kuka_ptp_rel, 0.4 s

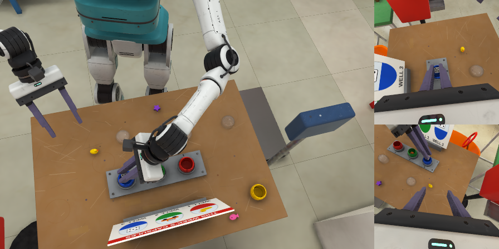R joints 50 35 -45 116 -126 88 21, 510 -92 141, 43 34 -84, 62 -78 0, 71. L joints 63 23 -54 63 -101 74 -44, 628 85 72, 17 -52 -84, -95 -31 0, 16. Torso joints 373. Base. Camera 835 212 925, -42 6 -91, -5 99 9

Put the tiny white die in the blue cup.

L: PTP_REL {A1 -0.50, A2 -0.18, A3 -0.14, A4 -0.80, A5 -0.02, A6 -0.69, A7 -0.85}
L: GRIP(14.0)
